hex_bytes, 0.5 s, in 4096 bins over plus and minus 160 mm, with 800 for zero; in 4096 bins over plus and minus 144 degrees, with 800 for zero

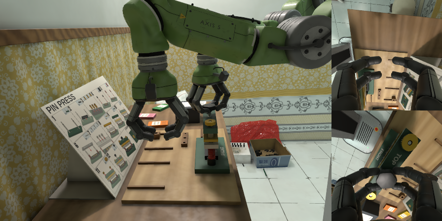R 113 256 745, 0 100 0, -90 0 -44, 23, tips 18 -20 130, 18 19 130, -18 16 129, -18 -16 129. L -32 225 506, 0 100 -1, -100 0 6, 20, tips 18 18 131, 18 -18 130, -18 -18 130, -18 18 130. Base. Camera 420, -3 31 95, 100 9 0

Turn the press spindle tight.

7FE8018018037FCB8BEDE7FC7F0808800811801800815806800800800800800800800800800D72800800800800800800800800800800800800800800800
